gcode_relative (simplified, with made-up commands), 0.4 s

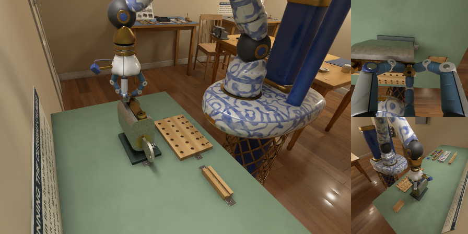R 484 -99 172, 0 0 -100, -44 -90 0, 19, tips 0 -18 131, 15 9 132, -15 9 132. Base. Camera 650 477 514, -43 -69 -58, -87 48 7

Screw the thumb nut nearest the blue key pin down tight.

G91 G1 X-0.7 Y-0.3 Z0.1 A-0.2 B0.1 C-32.6 S22.5
M100 (thumb) 0.0 -7.8 3.5
M100 (index) 9.2 6.8 5.7
M100 (middle) -8.0 6.7 5.1
